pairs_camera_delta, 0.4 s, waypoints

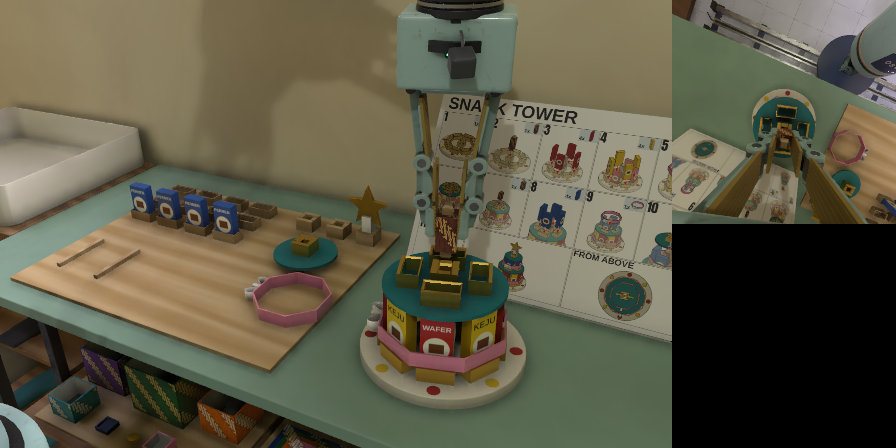R 136 -11 771, 3 89 46, -97 -9 23, 25. Camera 551, -4 -89 -45

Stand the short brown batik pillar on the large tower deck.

position x=+0 y=+5 z=+2 rotation rx=-0.7 ry=+0.2 rz=-0.3 grip=-4
